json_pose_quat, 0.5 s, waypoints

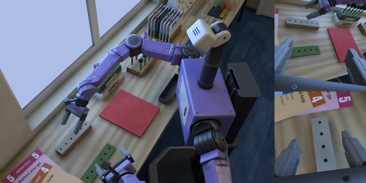R 669 28 127, 44 56 -71, 79 -62 0, 74. L 453 309 336, 38 -78 -49, -80 -54 25, 94. Base. Camera 379 756 1225, -3 -65 -76, -100 4 1
{"right": {"position": [0.669, 0.028, 0.127], "rotation": [0.166, -0.830, -0.405, -0.345], "gripper": 0.074}, "left": {"position": [0.453, 0.309, 0.336], "rotation": [0.326, 0.790, -0.349, 0.384], "gripper": 0.094}, "base": [0.000, 0.000, 0.000]}

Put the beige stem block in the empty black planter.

{"right": {"position": [0.669, 0.028, 0.050], "rotation": [0.170, -0.828, -0.407, -0.345], "gripper": 0.063}}
